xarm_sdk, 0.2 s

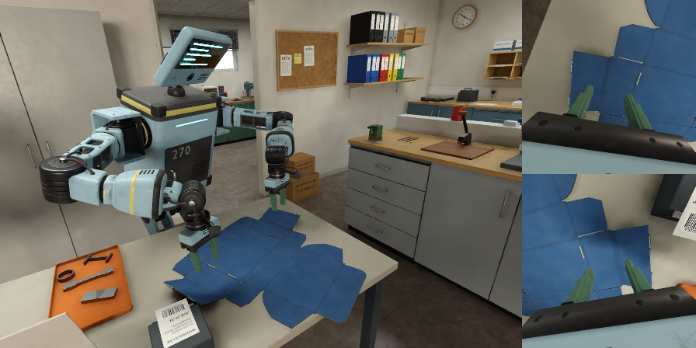R 477 -324 102, 5 3 -100, -2 -100 -3, 56. L 484 80 103, 5 -4 -100, -2 -100 4, 55. Base. Camera 989 -764 607, -53 77 -35, 83 55 -5
right.set_servo_cartesian([477.5, -324.0, 101.9, -178.0, -2.9, -1.0])
right.set_gripper_position(431)
left.set_servo_cartesian([484.0, 80.0, 102.7, 177.8, -2.9, -1.1])
left.set_gripper_position(426)
base.move(0.0, 0.0, 0.0)

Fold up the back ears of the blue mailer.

right.set_servo_cartesian([501.6, -335.7, 95.7, -179.2, -5.1, -1.0])
right.set_gripper_position(230)
left.set_servo_cartesian([509.7, 87.7, 96.9, 179.1, -5.5, -1.2])
left.set_gripper_position(224)
base.move(0.1, 0.0, 0.0)
